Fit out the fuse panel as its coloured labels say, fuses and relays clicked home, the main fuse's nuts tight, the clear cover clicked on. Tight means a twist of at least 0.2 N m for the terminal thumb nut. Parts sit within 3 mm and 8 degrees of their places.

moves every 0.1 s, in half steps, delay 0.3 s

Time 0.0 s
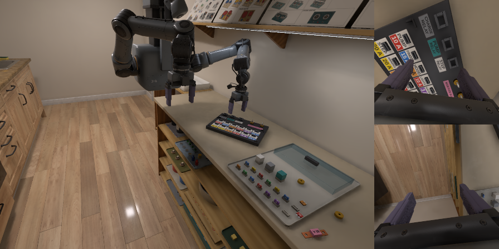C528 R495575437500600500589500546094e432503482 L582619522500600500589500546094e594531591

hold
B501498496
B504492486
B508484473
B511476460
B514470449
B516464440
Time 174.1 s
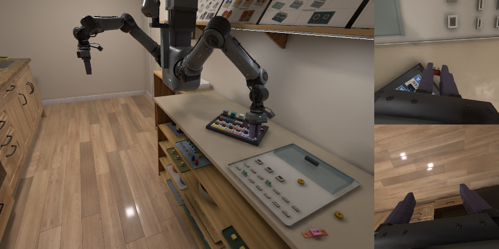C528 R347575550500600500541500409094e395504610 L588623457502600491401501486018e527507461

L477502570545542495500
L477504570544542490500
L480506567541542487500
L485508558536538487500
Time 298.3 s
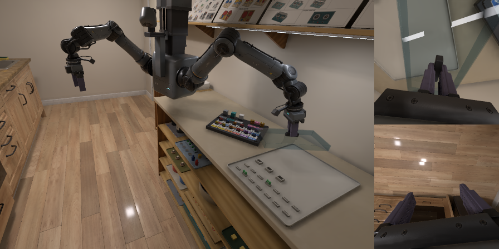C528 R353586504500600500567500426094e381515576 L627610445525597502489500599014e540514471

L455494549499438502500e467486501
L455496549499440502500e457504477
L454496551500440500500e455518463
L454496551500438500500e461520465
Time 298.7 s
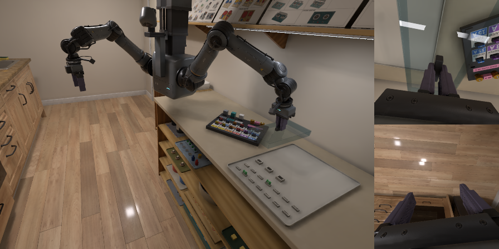C528 R353586504500600500567500426094e381515576 L617608457520597513445500584014e533509473

L455498549500438500500e469518471
L455500549502440501500e476516478
L454502548502438501500e482514484
L454502548500438500500e485512487
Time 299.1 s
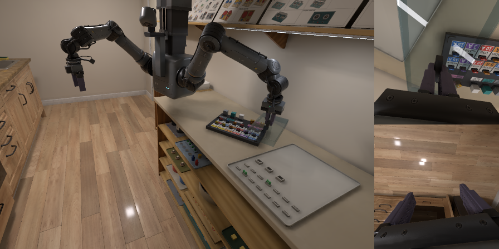C528 R353586504500600500567500426094e381515576 L607608468512597521413501549014e524512466

L454504548500438500500e490508490
L454506548500440500500e493504495
L454508548500440500500e498504496
L455510546500438500500e502516487
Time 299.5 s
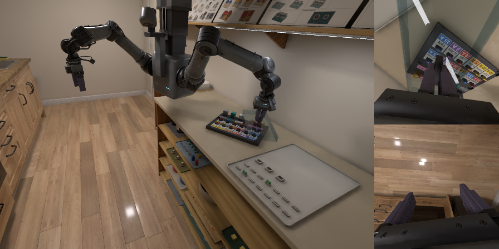C528 R353586504500600500567500426094e381515576 L596609478501597524400500504014e520515463

L454512544502438501500e506530475
L455516542502440501500e512542469
L458520541500440500500e519544469
L465524536500446500500e522528483
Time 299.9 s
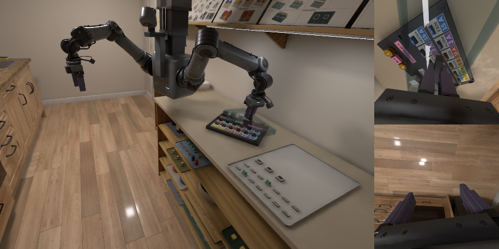C528 R353586504500600500567500426094e381515576 L586611489490597522409501458014e520518460

L473526527500454500500e523508499
L482524514499462502500e524500505
L491520506500470500500
L496510502502484501500
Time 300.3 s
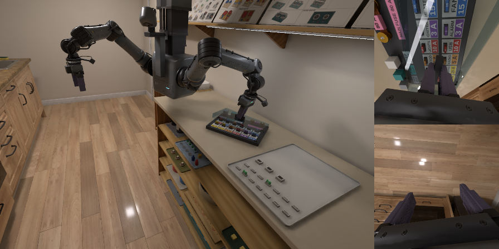C528 R353586504500600500567500426094e381515576 L578617497482597516434500425014e524524456

hold
L503498500500500500500
hold
L500500500
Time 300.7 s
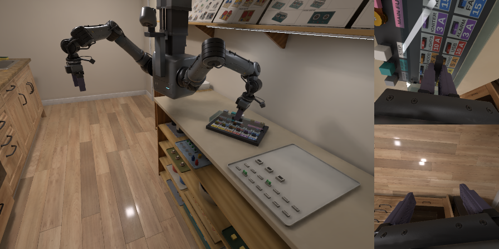C528 R353586504500600500567500426094e381515576 L577619497479597514446500416014e527524457

hold
L500502500497500500500
L502508497493500500500
L501514496491500499500
L500518497
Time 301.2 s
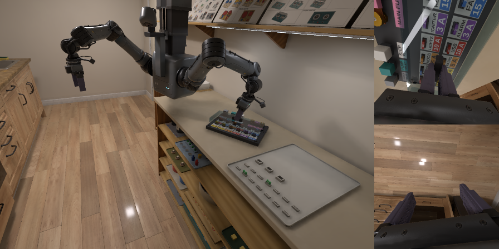C528 R353586504500600500567500426094e381515576 L577620497479597513446500416014e528524457

L499514502
L498506503
L499502502500500503500
L499504502502500504500
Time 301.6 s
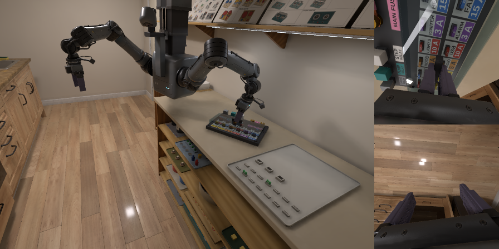C528 R353586504500600500567500426094e381515576 L577623497480597509446496416014e530525457

L502504501
L502502504
L503502502503500500500
L500506500505500496500
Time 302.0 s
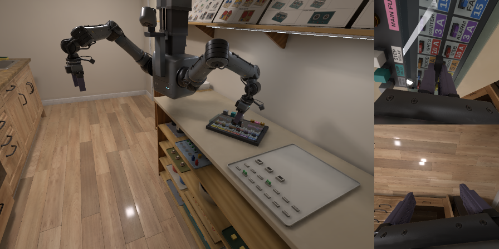C528 R353586504500600500567500426094e381515576 L577624497478597510446496416014e531525457

L498508499505500496500
L500510500
L500512500
L500516500
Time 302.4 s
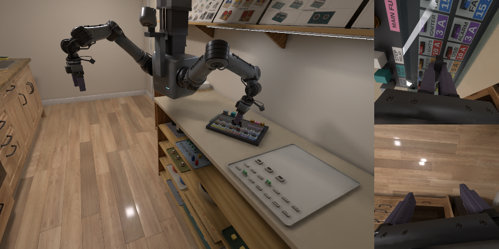C528 R353586504500600500567500426094e381515576 L577625497480597512446499416014e529526456

L500518500
hold
hold
L500508500
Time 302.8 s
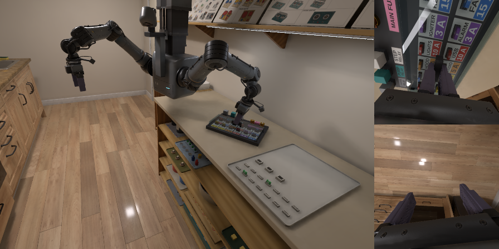C528 R353586504500600500567500426094e381515576 L577626497479597513445500416014e530526456

L500502500500500500518
L500500500
hold
hold
hold
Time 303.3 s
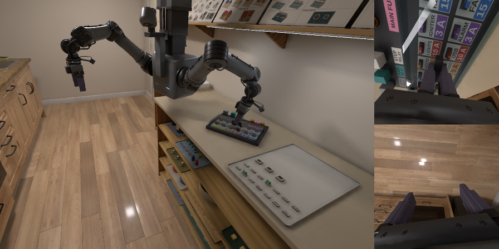C528 R353586504500600500567500426094e381515576 L577626497479597513445500416016e530526456

L500500500
L500496500
L500480500
L499462502
L493444503
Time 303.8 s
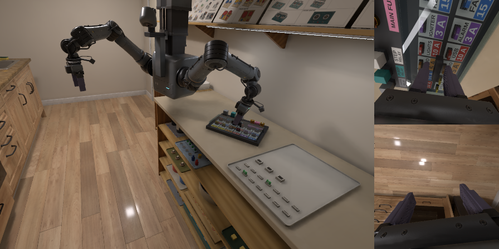C528 R353586504500600500567500426094e381515576 L577626497479597513445500416032e530526456

L485432507500498500540e463478508
L475430511500498500540
L462434515500500500540
L456442518502500501540e448488505
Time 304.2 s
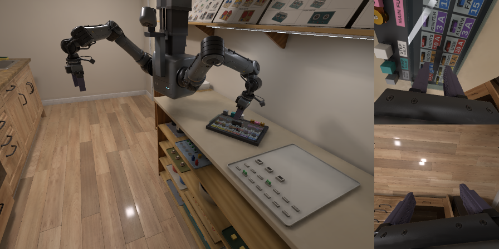C528 R353586504500600500567500426094e381515576 L575614498480597513446500416032e524522458

L453448521502500501540e458508490
L454456519499500502540e469522481
L460466515499500502528e477522484
L476482510e490514490
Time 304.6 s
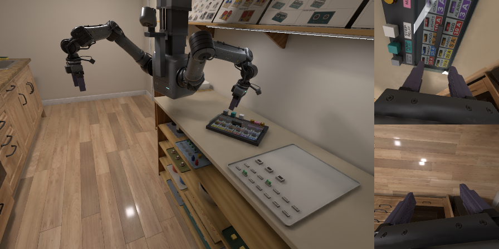C528 R353586504500600500567500426094e381515576 L566600502480597513446500416066e512520458

Le498504496
hold
hold
hold
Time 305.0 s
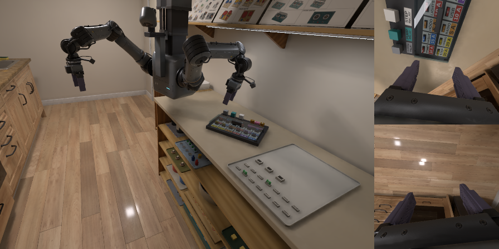C528 R353586504500600500567500426094e381515576 L561596504480597513446500416072e509523456

hold
hold
hold
hold
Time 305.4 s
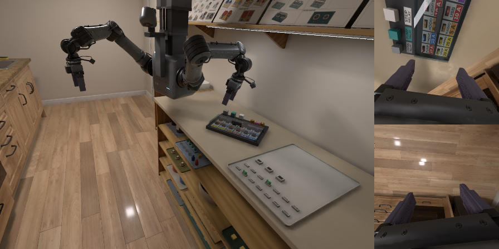C528 R353586504500600500567500426094e381515576 L561596504480597513446500416094e509523456

hold
hold
hold
hold
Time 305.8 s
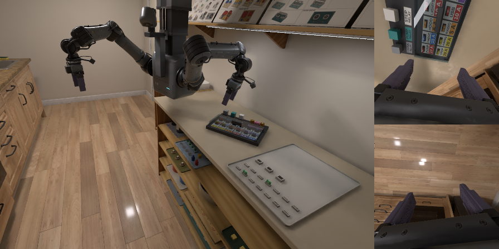C528 R353586504500600500567500426094e381515576 L561596504480597513446500416094e509523456

hold
hold
hold
hold
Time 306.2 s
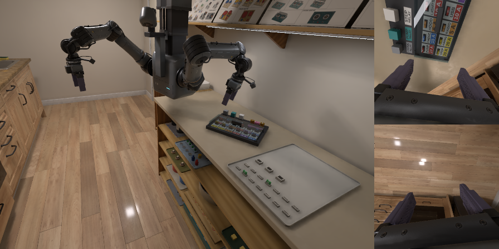C528 R353586504500600500567500426094e381515576 L561596504480597513446500416094e509523456

done
